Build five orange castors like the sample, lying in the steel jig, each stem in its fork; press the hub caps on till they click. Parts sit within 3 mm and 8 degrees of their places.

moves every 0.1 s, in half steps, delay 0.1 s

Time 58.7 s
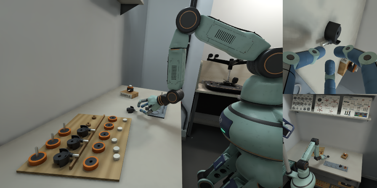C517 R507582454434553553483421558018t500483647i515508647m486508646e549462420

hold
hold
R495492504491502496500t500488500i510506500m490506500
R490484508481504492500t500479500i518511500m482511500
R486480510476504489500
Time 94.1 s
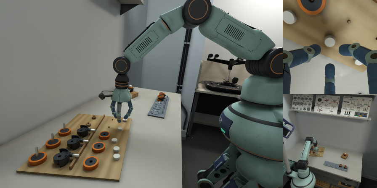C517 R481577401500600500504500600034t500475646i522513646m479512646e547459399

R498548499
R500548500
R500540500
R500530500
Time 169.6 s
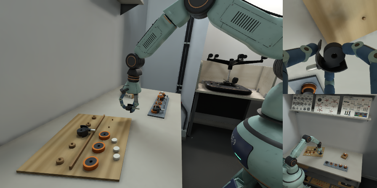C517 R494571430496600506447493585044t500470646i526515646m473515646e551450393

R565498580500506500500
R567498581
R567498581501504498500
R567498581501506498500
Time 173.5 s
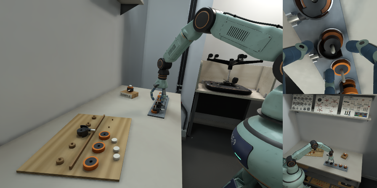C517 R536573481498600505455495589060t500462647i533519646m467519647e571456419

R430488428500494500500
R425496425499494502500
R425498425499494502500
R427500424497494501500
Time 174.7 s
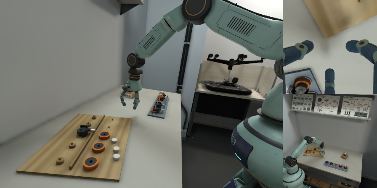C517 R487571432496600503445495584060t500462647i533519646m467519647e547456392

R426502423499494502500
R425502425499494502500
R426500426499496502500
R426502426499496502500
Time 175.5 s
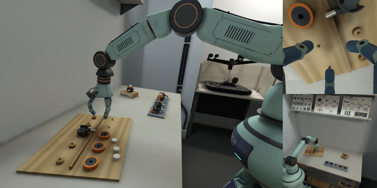C517 R454572399495600502439495579060t500462647i533519646m467519647e532474374

R439502437499496502500
R454502456499496502500
R471502474
R487500487
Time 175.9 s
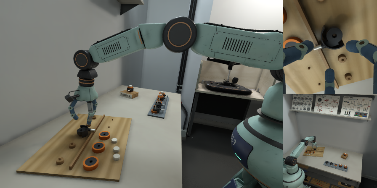C517 R442572387494600502436495577060t500462647i533519646m467519647e528488369

hold
hold
hold
R499510502
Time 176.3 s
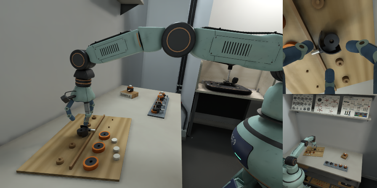C517 R441572386493600502436495577060t500462647i533519646m467519647e528488368

R499520502
R500536500500502500500
R500546500
R500546500
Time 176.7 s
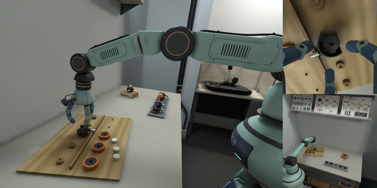C517 R441578386493600502437495577060t500462647i533519646m467519647e528494369

R500540500
R500530500
R500522500
R500510500
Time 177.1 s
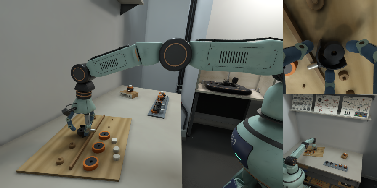C517 R441586386493600502437495577060t500462647i533519646m467519647e528500369

hold
R500500500
hold
Rt500507500i495498500m505497500
Rt500503500i498499500m503499500
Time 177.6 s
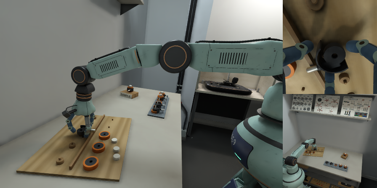C517 R441586386493600502437494577060t500462647i533519646m467519647e528500369

Rt500509497i490494497m511494497
Rt500506500i496498500m505498500
Rm504498500
Rt500504499i494497499m506497498
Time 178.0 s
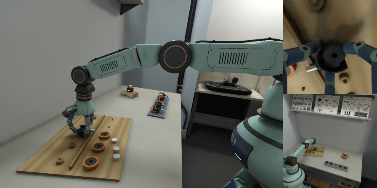C517 R441586386493600502437494577048t500469647i528516646m473516646e528500369

Rt500511495i484491494m516490493
Rt500518492i476486488m524486488
R500498500
R500486500i477487489
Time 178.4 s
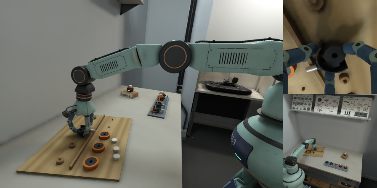C517 R441587386493600502437494577044t500470646i527515646m474515646e528500369

R502474504i478487490
R512460518m523488489
R530452534
R550462556500504500500
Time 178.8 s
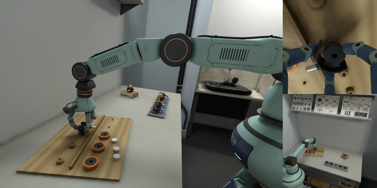C517 R443580388493600502437494577044t500471646i527515645m474514646e529486371

R561480571
R568488579498504499500
R568492579498506499500
R569494578
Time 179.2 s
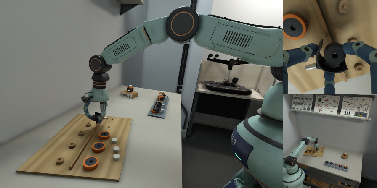C517 R457576404493600501439495579044t500471646i527515645m474514646e535471380

R569494578501504498500i477488490m524490490
R568494579501506498500
R569494581500506500500
R568496579500506500500
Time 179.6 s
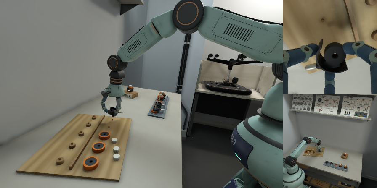C517 R472575422493600502442495581044t500471646i527515646m474515646e542463389

R568496579
R567496577501504498500
R568494579501506498500
R568494579500506500500t500516494i476488489m523489489
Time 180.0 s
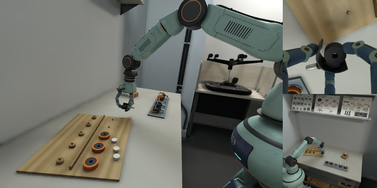C517 R487574439493600502445494583044t500471645i527515646m475515646e549459399

R568496579500506500500
R568496579
R569496581501504498500
R567494577501506498500
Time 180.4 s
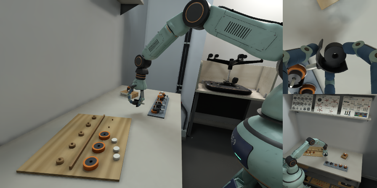C517 R503573457493600502448495585044t500471646i527515646m474515646e557458408

R567494577500506500500
R568496579500504500500
R568498579501504498500i475489489m524490489
R568496579501506498500
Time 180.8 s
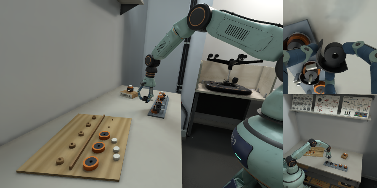C517 R518572475493600502451495587044t500471646i527515646m474515646e565460417

R568494579500506500500
R569496578500504500500
R568498579501504498500
R564500575501504498500
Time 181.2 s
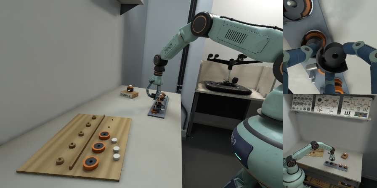C517 R533571492494600502455495589044t500471645i527515646m474515646e574466426

R555502566502504501500
R539506547502502501500
R523508527
R510504511
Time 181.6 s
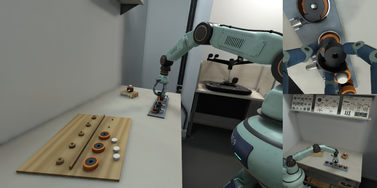C517 R544571505493600503457495590044t500471645i527515646m474515646e579472431

hold
R500500500t500515494m525491489
hold
hold
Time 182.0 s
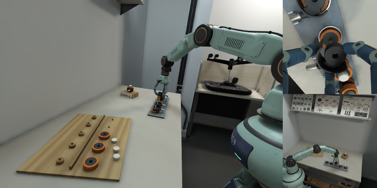C517 R545572505494600503457495590044t500471645i527515646m475515646e579472431

R500504500499496497500
R500508500499492494500
R503514499497490493500
R504518498497492493500
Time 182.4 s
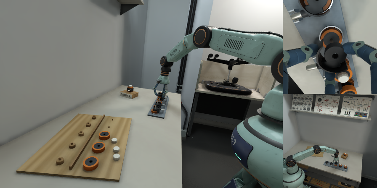C517 R545574505497600502452497588044t500471645i527515646m475515646e579475432

R503526499499494497500
R500534500i475490489
R500536500500500500500
R500536500
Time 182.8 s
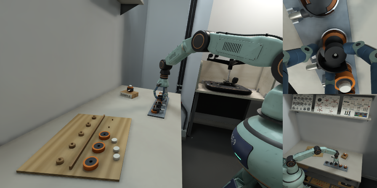C517 R545580505498600501450498586044t500472645i527516646m475515646e578481433

R500532500
R500522500
hold
R500502500
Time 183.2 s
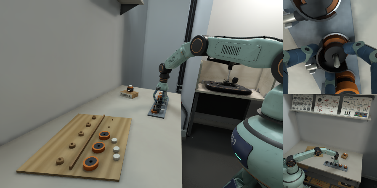C517 R545585505498600501450498587044t500472645i527516646m475515646e578484434

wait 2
R500500500t500511496i481492492m519493492
Rt500504499i493497498m507498498
R500498500t500499500i501500500m499500500
Rt500497500i502501500m497501500
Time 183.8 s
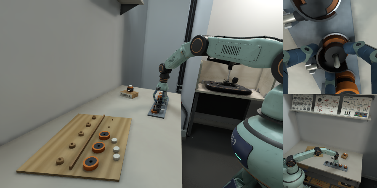C517 R545585505498600501450498587045t500471646i528516646m474516646e578484434

R500494500t500495500i504502500m496502500
R500486500t500489500i508505500m491505500
R500474500t500491501i506504501
R500468500m495503501
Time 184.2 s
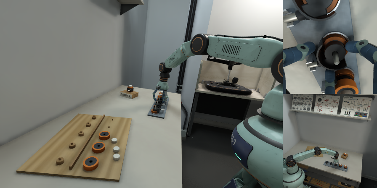C517 R545582505498600501450498587063t500461646i535520646m466520646e578481433

R500478500
hold
hold
R500486500t500503500i496498500m503498500
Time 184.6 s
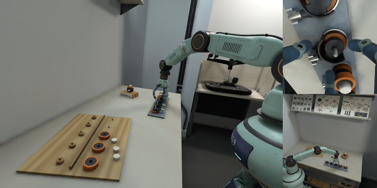C517 R545579505498600501450498587067t500459647i536521647m464521647e578480433

R497474493t500505499i493496498m507496498
R482472465t500503500i497498500m503498500
R466476435500498500500t500507499i491495498m509495498
R457484415500496500500t500499501i501501501m499501501
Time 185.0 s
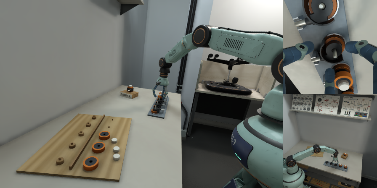C517 R541574498498600501449498586055t500464646i531518646m470518646e576469429

R452492405498494499500
R451496402498492499500i504502501
R451500402498492499500t500499500m498501500
R451500402498494499500
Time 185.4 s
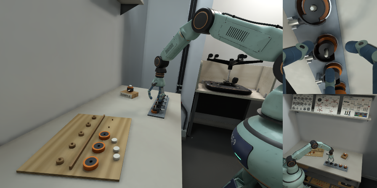C517 R531573476499600501445498583058t500462647i532519647m468519647e569457418

R452500405500494500500
R452500405500492500500
R451500402498492499500
R451500402498494499500
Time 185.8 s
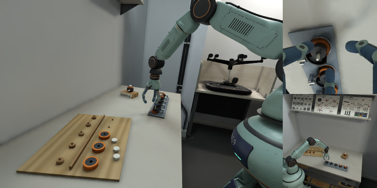C517 R520573455499600501440498580059t500463647i532519647m468519647e562450407

R452500405497494501500
R450500404497492501500
R451500402500492500500
R452500405500494500500
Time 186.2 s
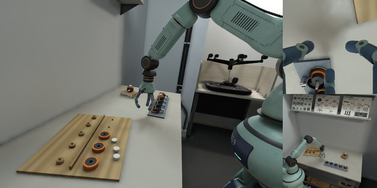C517 R509573433499600501436498577059t500463647i532519647m468519647e555447396

R452500405498494499500
R453502403498492499500
R452500405499492502500
R450500404499492502500
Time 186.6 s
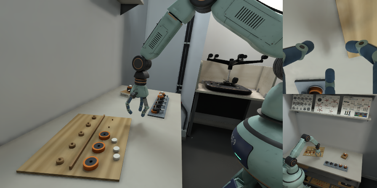C517 R498573412499600501432499573059t500463647i532519647m468519647e549445384

R450500404498494499500
R451500402498494499500
R452500405500492500500
R451502402499492502500
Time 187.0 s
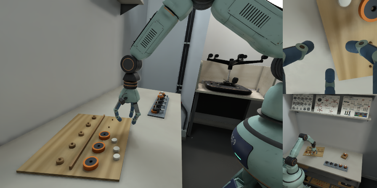C517 R488573390500600501428499570059t500463647i532519647m468519647e544447373

R451502402497494501500
R451502402498494499500
R450500404500492500500
R450500404500492500500
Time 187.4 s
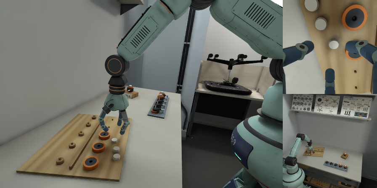C517 R478574371500600501425500566059t500463647i532519647m468519647e540450364

R454500406499494502500
R456502410497494501500
R458500418497494501500
R470502440500496500500
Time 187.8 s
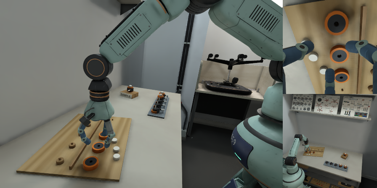C517 R468573351500600500422500563059t500463647i532519647m468519647e536456353

R482502465500496500500
R491500485
hold
R500500500
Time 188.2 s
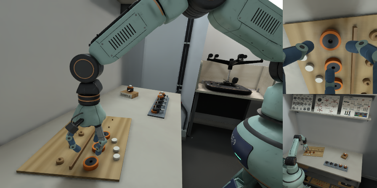C517 R464574344500600500421500561059t500463647i532519647m468519647e534460348

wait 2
R500508500
R500520500
R500536500
R500546500
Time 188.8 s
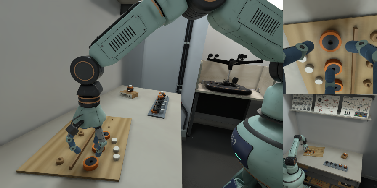C517 R464577344500600500421500561059t500463647i532519647m468519647e533462348

R500548500
R498538499
R500528500
R501522498
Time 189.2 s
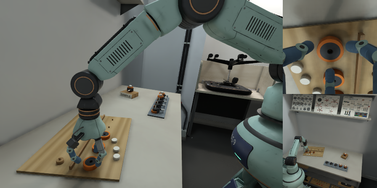C517 R464586344500600500421500561059t500463647i532519647m468519647e530469348

R500512500
R500504500
hold
hold
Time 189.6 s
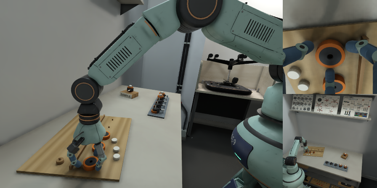C517 R464588344500600500421500561059t500463647i532519647m468519647e530470348

Rt500506500i495497500m505497500
Rt500502500i498499500m502499500
Rt500506498i493496498m507496498
Rt500506500i495497500m504497500
Rt500505500
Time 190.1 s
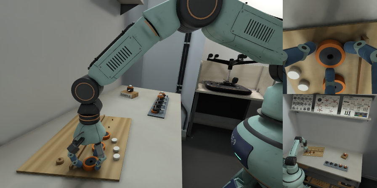C517 R464588344500600500421500561049t500468646i528516646m472516646e530470348

Rt500499500i499500500m500500501
Rt500503499i494497498m506497498
Rt500507497i489493495m512494495
R500498500t500510497i487492495m514492495
R500486500m513493495
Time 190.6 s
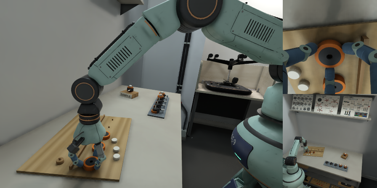C517 R464588344500600500421500561045t500469646i526515646m474515646e530470348

R502474504
R515468529500502500500i487494495m512494496
R532468557500504500500
R543472578500512500500
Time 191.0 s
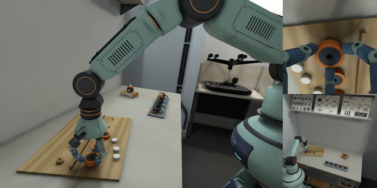C517 R466583348500600500421500561045t500469646i526515646m474515646e533462351

R549480586500520500500
R551486590500524500500
R551488590501524498500
R551488590501524498500
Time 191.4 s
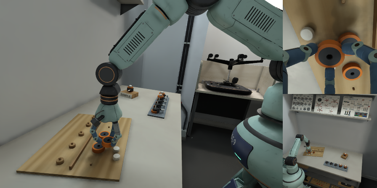C517 R477579367499600500431500573045t500470646i526515646m474515646e538453362

R550488592501524498500
R550490589501524498500
R550490592500524500500
R552490593500524500500
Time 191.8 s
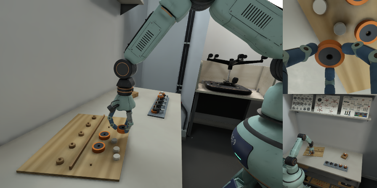C517 R489576387500600500446500584045t500470646i526515646m474515646e544447373

R551490590501524498500
R550490589501524498500
R550488589500524500500
R551490590500524500500
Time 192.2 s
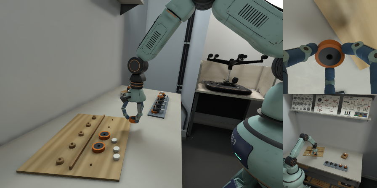C517 R498574405500600500460500592045t500470646i526515646m474515646e549445381

R553490591501524498500
R551490590501524498500
R550490592501524498500
R551490590501522498500
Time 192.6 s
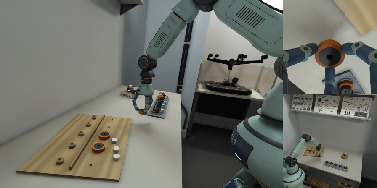C517 R510572425500600499478500597045t500470646i526515646m474515646e555443392

R550490592503522499500
R550492592500524500500
R551492590500524500500
R548494584501520498500
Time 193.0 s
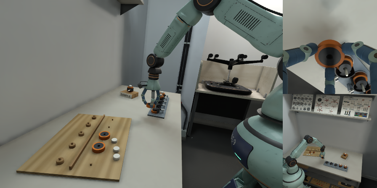C517 R521570445500600499495501600045t500470646i526515646m474515646e562444402

R542496575503514499500
R530502553
R517506532
R507504514
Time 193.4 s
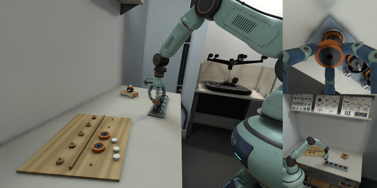C517 R531569462500600500506500600045t500470646i526515646m474515646e568448411

hold
hold
hold
R497510501498500499500
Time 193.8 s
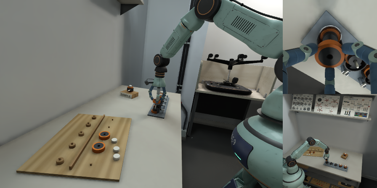C517 R531570463500600500506500600045t500470646i526515646m474515646e568448411

R497522501497500498500
R499526502
R500526500
R500528500
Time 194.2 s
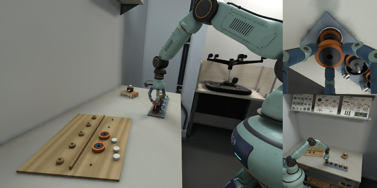C517 R531574463501600499506501600045t500470646i526515646m474515646e567452413

R500528500
R500524500
R500518500
R500510500
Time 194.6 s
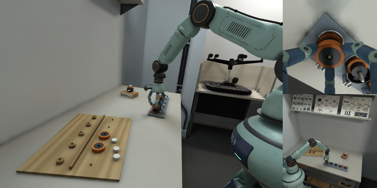C517 R531580463501600499506501600045t500470646i526515646m474515646e565456415

hold
hold
Rt500505498i494497498m506497498
R500500500t500499500i499500500m501500500
